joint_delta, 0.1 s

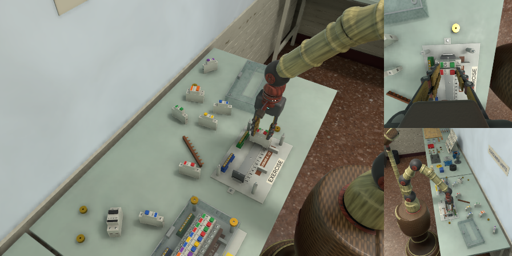R joints 28 -1 31 114 0 35 74, 408 -196 90, 1 -1 -100, -98 20 -1, 43. Torso joints 246. Base. Camera 390 632 975, 23 -63 -74, -94 -34 0

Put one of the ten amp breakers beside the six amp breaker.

R501507507499500487499490 B500500500
